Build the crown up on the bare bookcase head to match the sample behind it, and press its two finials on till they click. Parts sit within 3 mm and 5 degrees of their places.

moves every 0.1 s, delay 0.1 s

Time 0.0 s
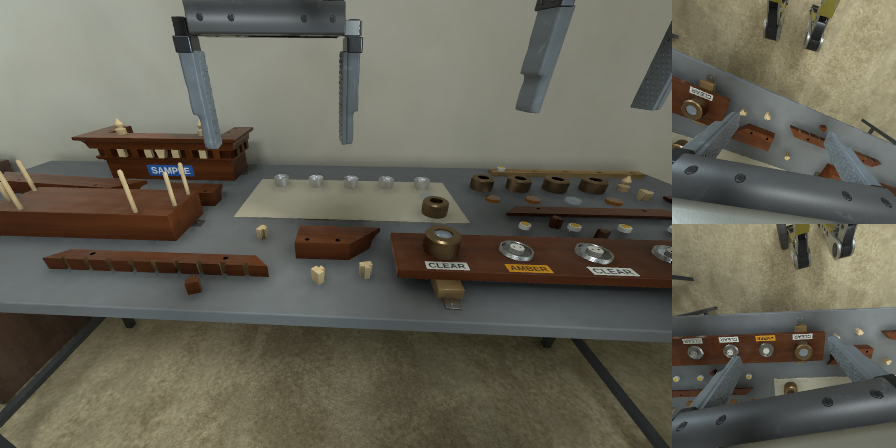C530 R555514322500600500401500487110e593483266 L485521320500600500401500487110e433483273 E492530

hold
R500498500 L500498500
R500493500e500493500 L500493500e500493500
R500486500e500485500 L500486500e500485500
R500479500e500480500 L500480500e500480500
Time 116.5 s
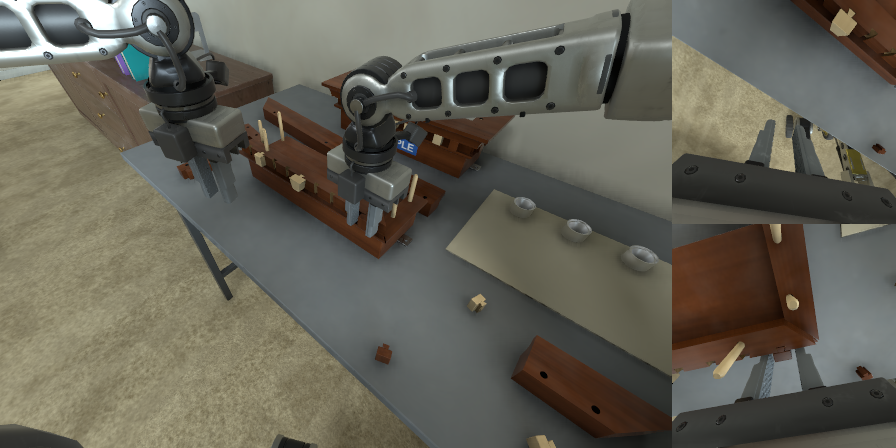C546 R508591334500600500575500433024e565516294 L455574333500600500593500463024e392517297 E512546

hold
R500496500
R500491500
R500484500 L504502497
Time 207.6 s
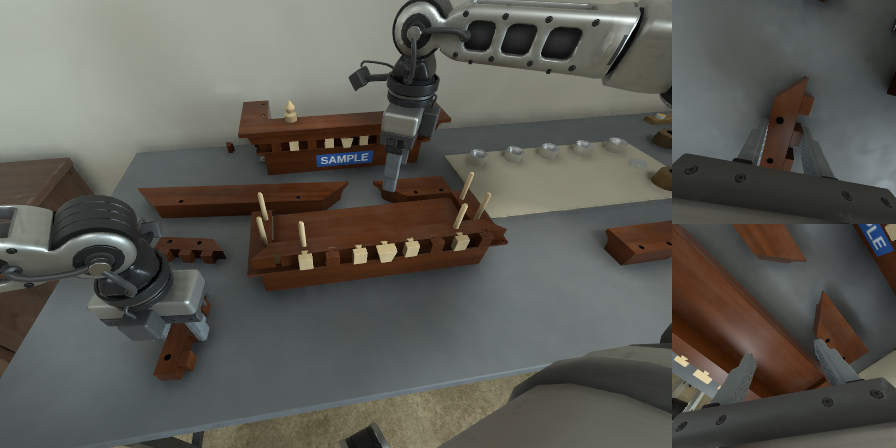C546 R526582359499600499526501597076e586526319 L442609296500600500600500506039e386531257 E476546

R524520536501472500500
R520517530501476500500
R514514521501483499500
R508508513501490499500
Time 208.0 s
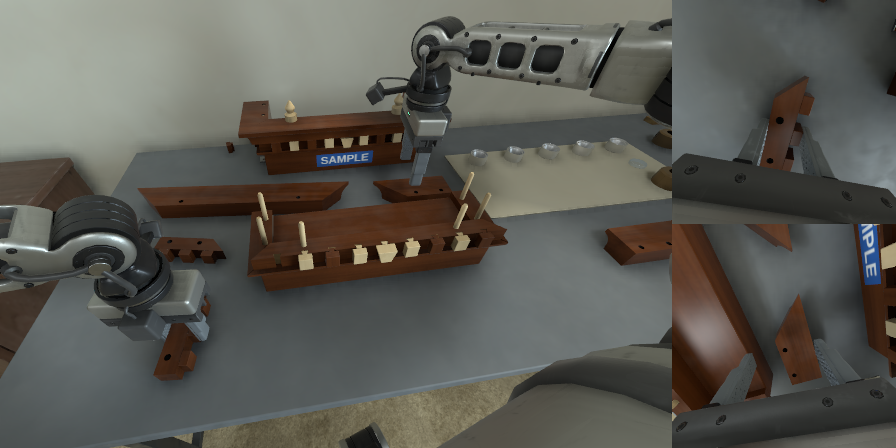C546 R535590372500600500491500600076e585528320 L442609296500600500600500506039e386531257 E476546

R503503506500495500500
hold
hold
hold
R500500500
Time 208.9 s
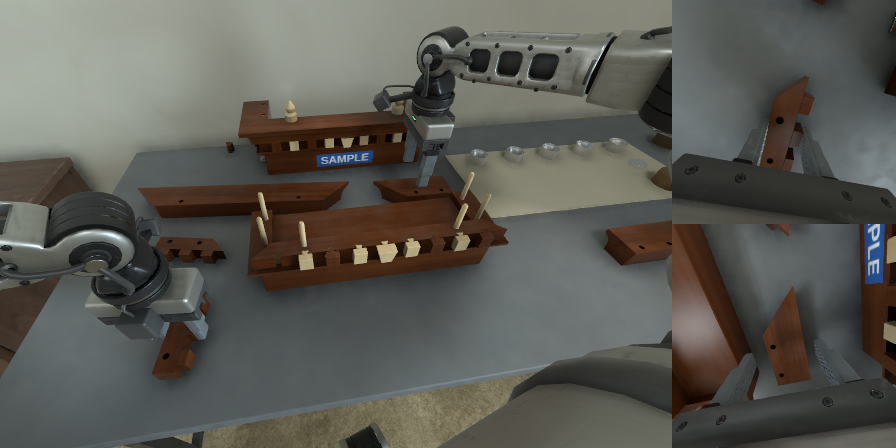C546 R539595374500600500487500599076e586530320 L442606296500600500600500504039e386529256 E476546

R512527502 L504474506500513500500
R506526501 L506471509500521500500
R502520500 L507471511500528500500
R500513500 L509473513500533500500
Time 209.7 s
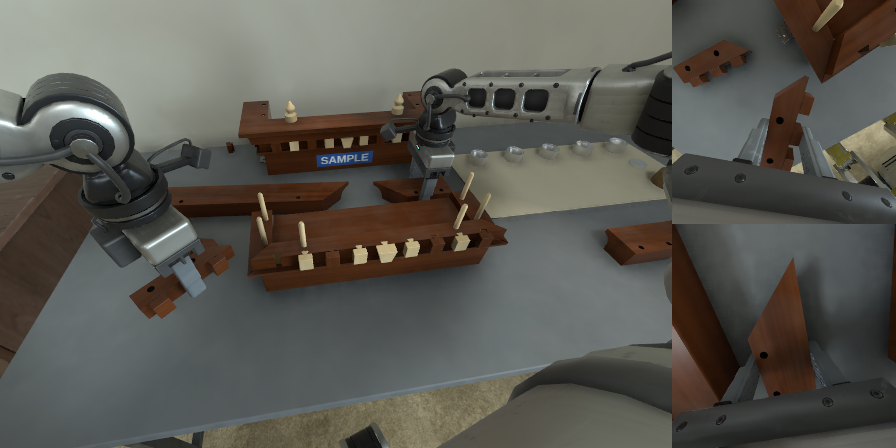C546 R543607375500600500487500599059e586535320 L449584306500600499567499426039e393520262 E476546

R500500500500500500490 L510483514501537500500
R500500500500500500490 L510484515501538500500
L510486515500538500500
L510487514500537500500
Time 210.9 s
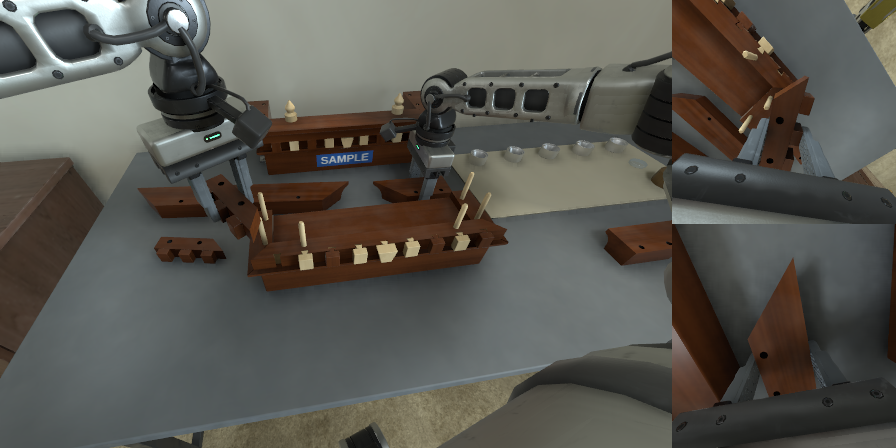C546 R543607375500600500487500599059e586535320 L463572325500600500418500443039e411520276 E476546

L509504512500533500500
L507506510500527500500
L505506507501518500500
L503505504501510500500
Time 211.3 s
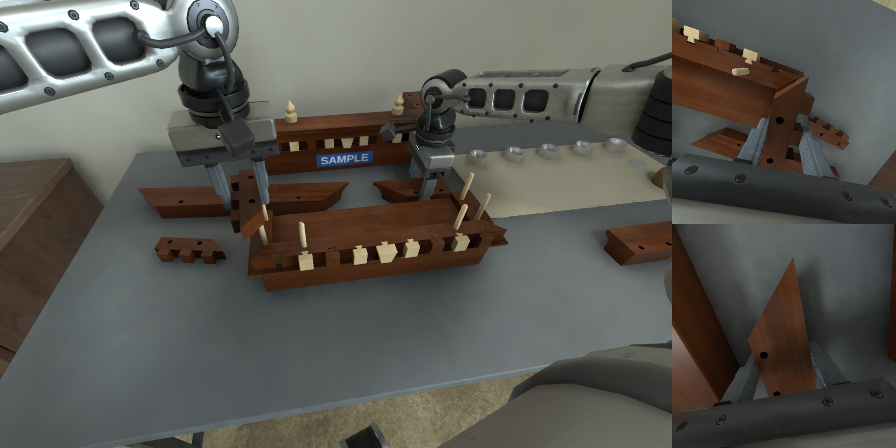C546 R543607375500600500487500599059e586535320 L466574330500600500402500481039e415522278 E476546

L501503502500504500500
hold
hold
L500501499
L500502500500501501500
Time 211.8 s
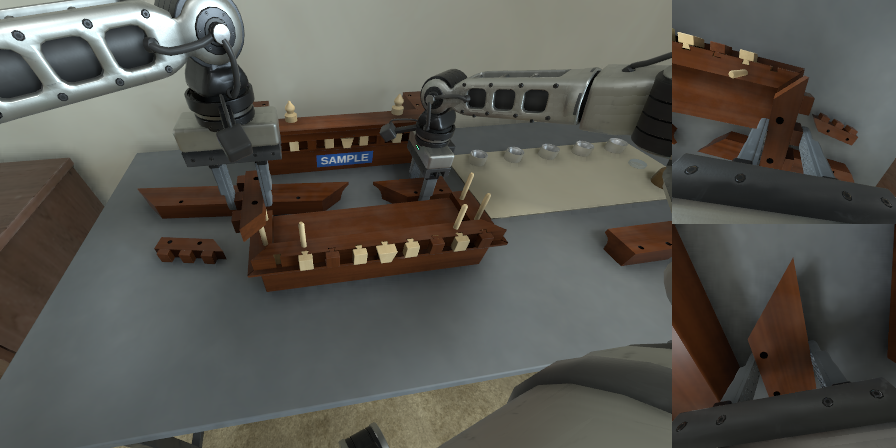C546 R543607375500600500487500599059e586535320 L466575330500600500401500484039e416523279 E476546

L499504501499501502500
L499505501
L499506500
L499505500
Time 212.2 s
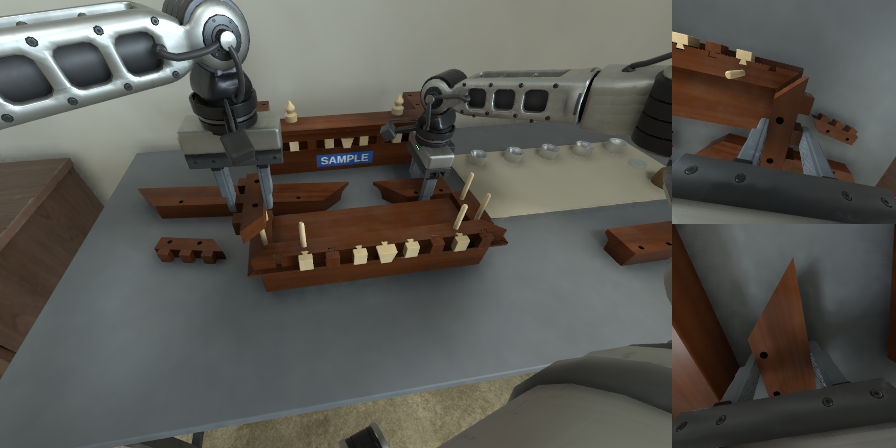C546 R543607375500600500487500599059e586535320 L466577330498600499401498485039e416524279 E476546

L499505500
L499506500
L499506500
L499506500
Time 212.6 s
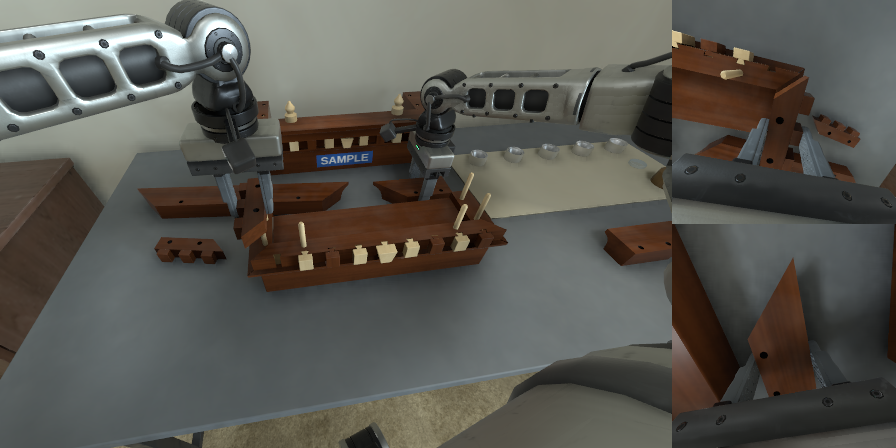C546 R543607375500600500487500599059e586535320 L466579330498600499401498485039e416525279 E476546

L499506500
L499506500
L499506500
L499506500
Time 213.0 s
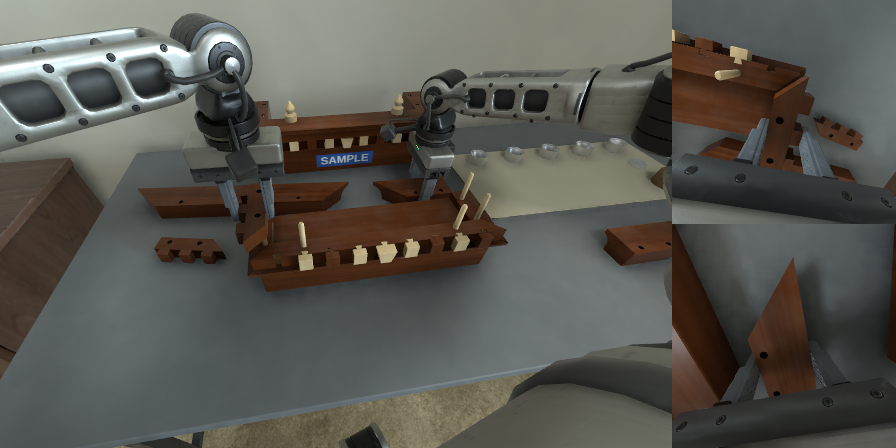C546 R543607375500600500487500599059e586535320 L466582330499600499401498485039e416527279 E476546

L499505500
L499505500
L500506500
L500507500
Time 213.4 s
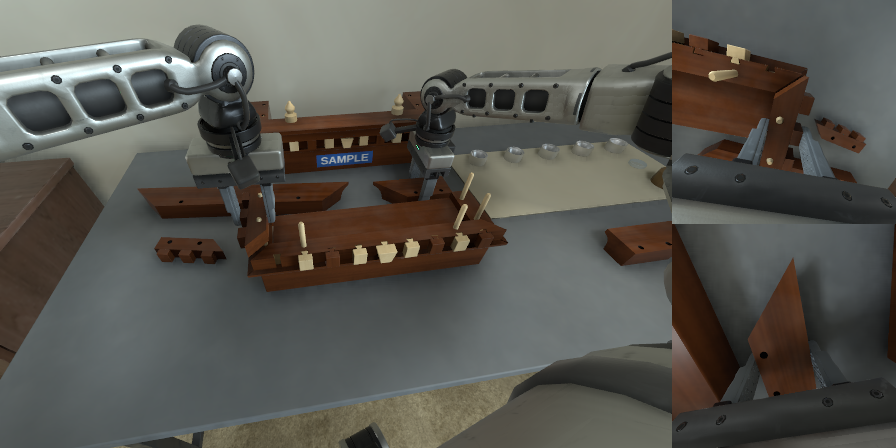C546 R543607375500600500487500599059e586535320 L466584330499600499401498485039e416528280 E476546

L500506500
L500505500
L500505500
L500506500
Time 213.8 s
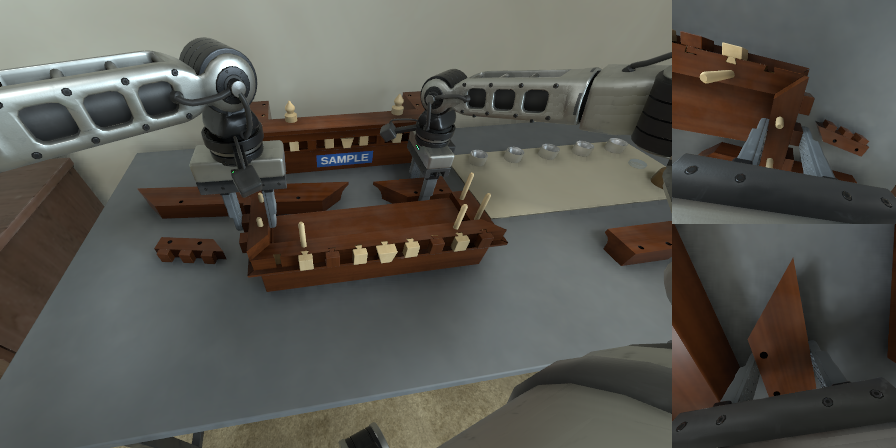C546 R543607375500600500487500599059e586535320 L466587330498600499401498485039e416529280 E476546

L500506500
L500505500
L500505500
L500506500
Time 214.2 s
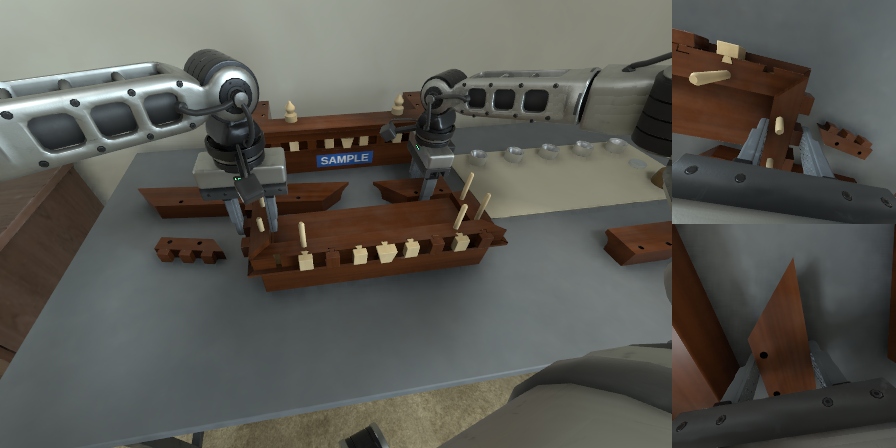C546 R543607375500600500487500599059e586535320 L466589330498600499401498485039e416530280 E476546

L500506500
hold
hold
hold
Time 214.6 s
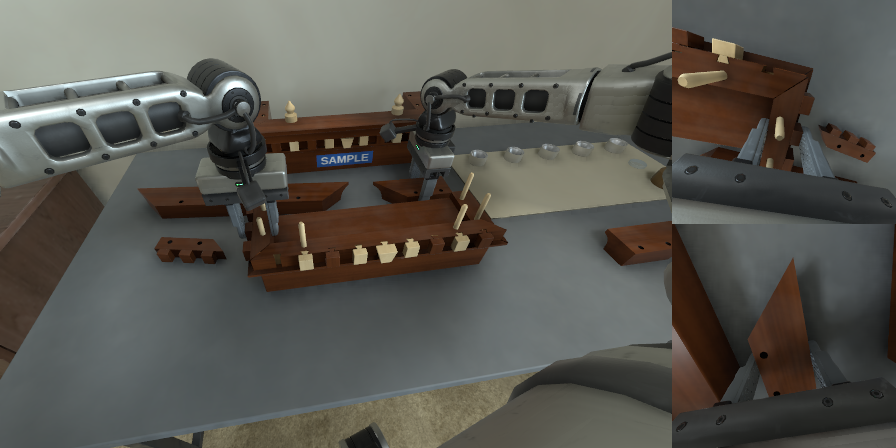C546 R543607375500600500487500599059e586535320 L466591330498600499401498485039e416531280 E476546

R500497500 L500502500500500500513
R499492499 L500501500
R495483497500498500500 L500496500
R490476494500494500500 L500490499
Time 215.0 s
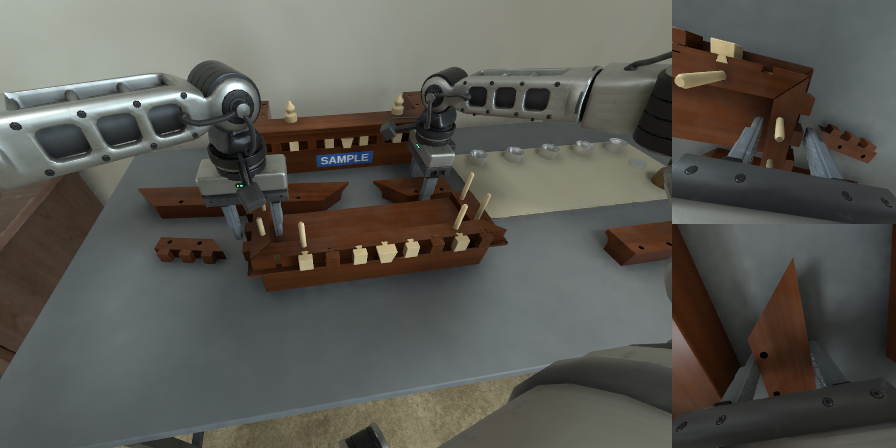C546 R542605374500600500486500599059e587533320 L466591330498600499401498485052e416531280 E476546

R482471490500489500500 L500482499
R474469485500485500500 L499474500
R467469481500481500500 L496470499
R463471479500479500500e486486507 L492471497
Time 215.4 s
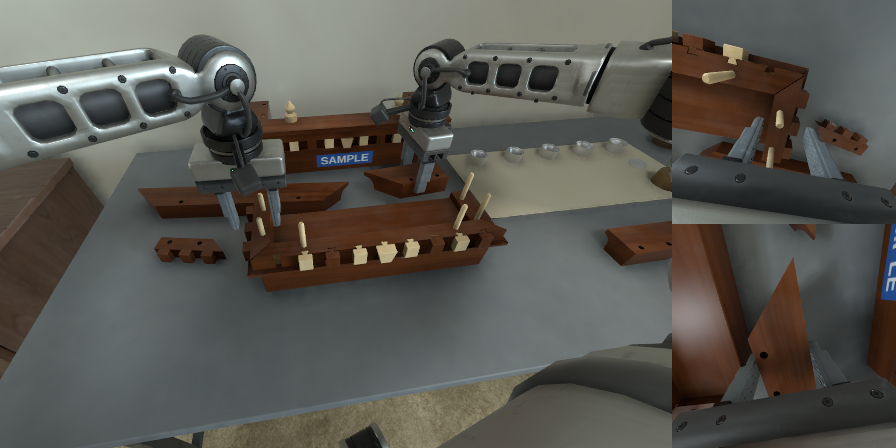C546 R533592369500600500468500595059e585529320 L466582330498600500401498485052e415526279 E476546

R461473477499478500500 L483477492
R460474477499477500500 L473485488
R460476477500477500500 L463493484
R459479476500476500500 L457498481
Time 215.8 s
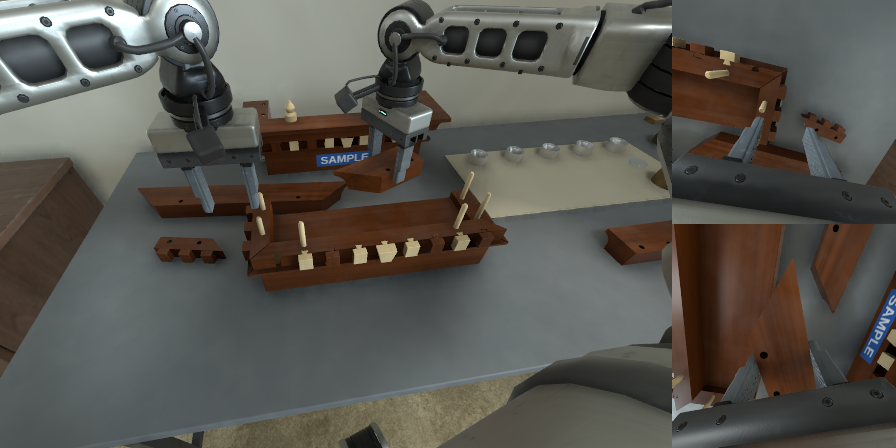C546 R516580359500600500438500578059e577524324 L456573326498600500401498485052e405522273 E476546

R458481475500476500500 L455500480
R457484475500476500500e470488508 L454501480e467500471
R457487475500475500500 L454501479e469498468
R457489475500475500500 L455500480
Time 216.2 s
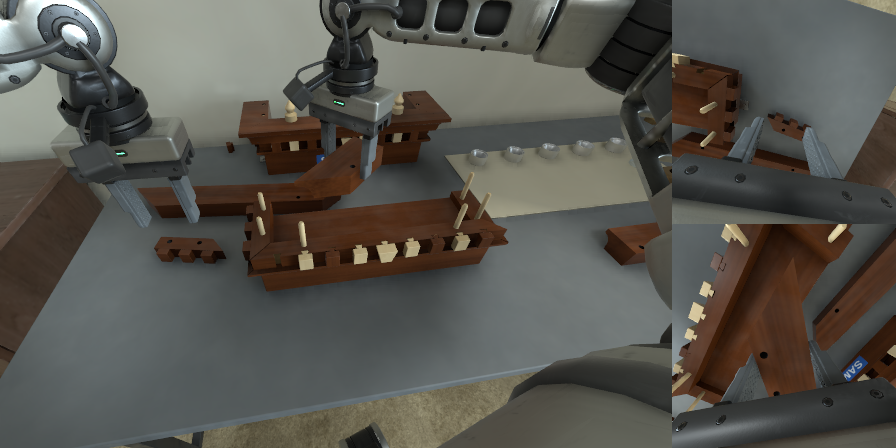C546 R497573348500600500414500550059e564519327 L436573317498600500401498485052e390522260 E476546

R457492475500475501500 L459500482
R458496475499475501500 L465500484
R458499476499476500500 L475500489
R460501477500477500500 L484500493
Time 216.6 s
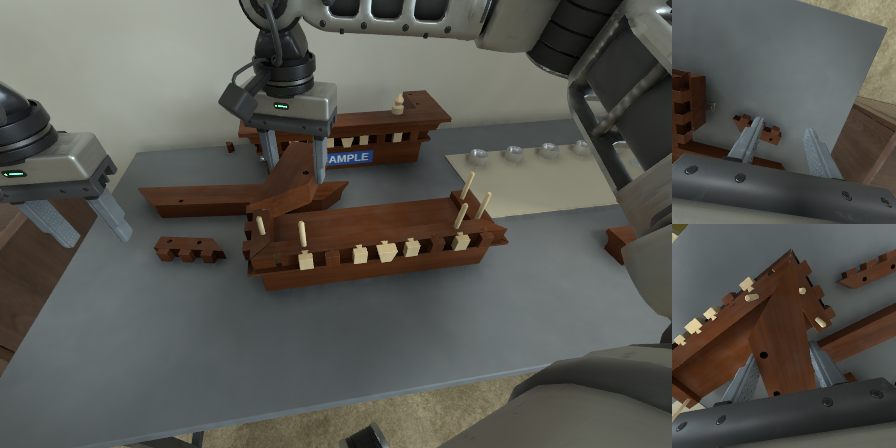C546 R478570337500600500401500514059e548518329 L419573310498600500401498485052e382523248 E476546

R467504481500481500500
R475506485500486501500e477500498 L498500499
R485505491500491501500
R493503496500496500500 L500500500
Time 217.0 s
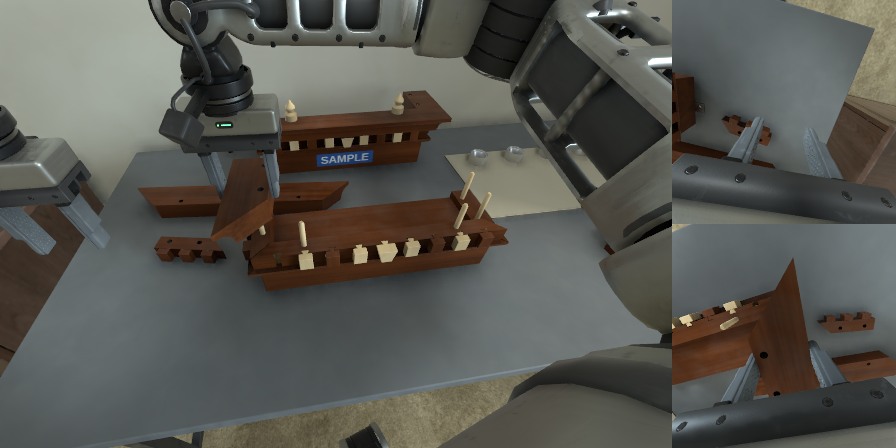C546 R465572329500600500401500487059e537518328 L417573308498600499401498485052e381524247 E476546

R498502499500499500500
hold
hold
hold
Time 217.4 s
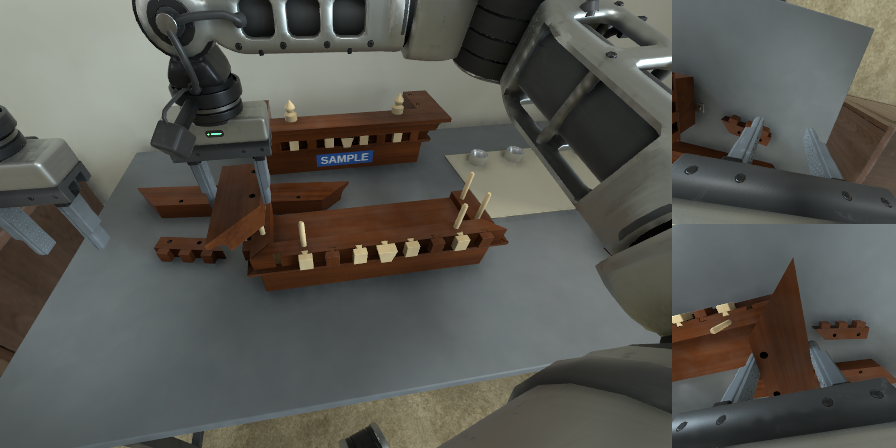C546 R464572329500600500401500485059e536518328 L417573308498600499401498485052e381524247 E476546

R500501500
R500503501
R500505501500499500500
R499506501
R499510500
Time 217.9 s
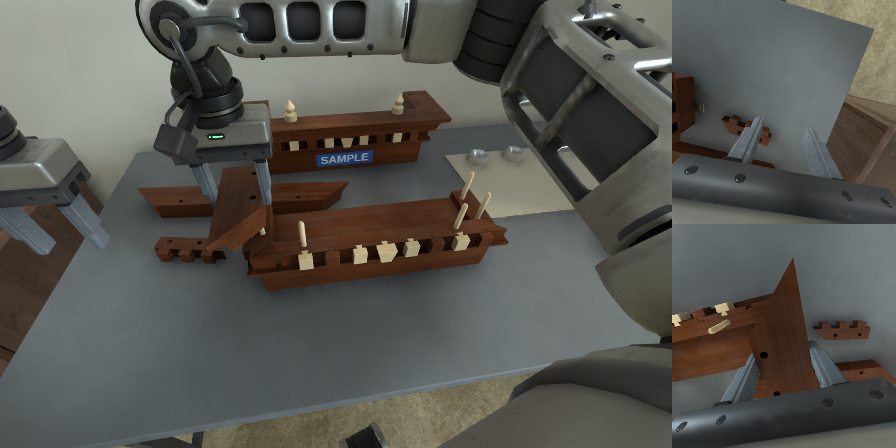C546 R464574329500600500401500484059e536519329 L417573308498600499401498485052e381524247 E476546

R499514500
R500516501
R500513500
R500510500
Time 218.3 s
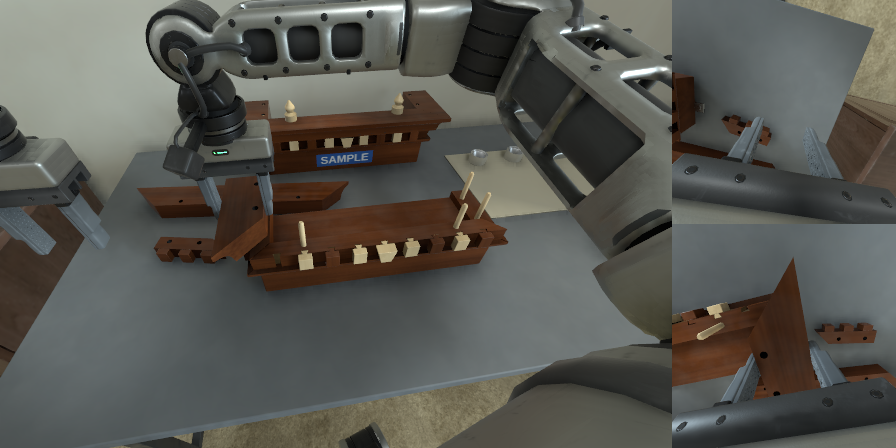C546 R464580329500600500401500484059e536522329 L417573308498600499401498485052e381524247 E476546

R500507500
hold
hold
hold
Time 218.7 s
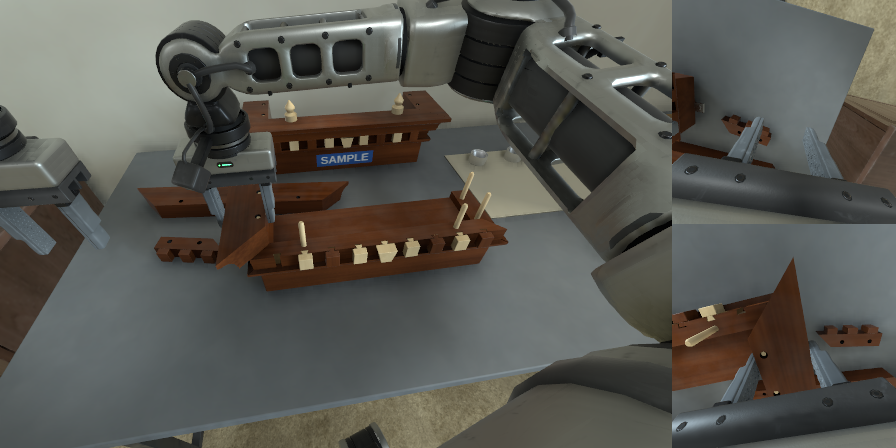C546 R464582329500600500401500484059e536523329 L417573308498600499401498485052e381524247 E476546

R500501500500500500513 L501502503500496500500
R500500500 L502505507500490500504
R500496500 L504509512500483500500
R500491500500501500500 L506512516500476500500
